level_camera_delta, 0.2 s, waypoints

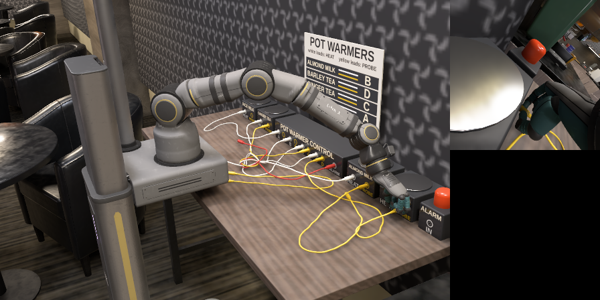R 403 669 1056, 9 100 4, 39 0 -92, 0, tips 13 30 90, 15 46 92, 6 38 53. Base. Camera 1513, -3 40 92, 100 7 0

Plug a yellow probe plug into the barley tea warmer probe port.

R506500506500499500500t505516492i503484489m500500500 B500500500
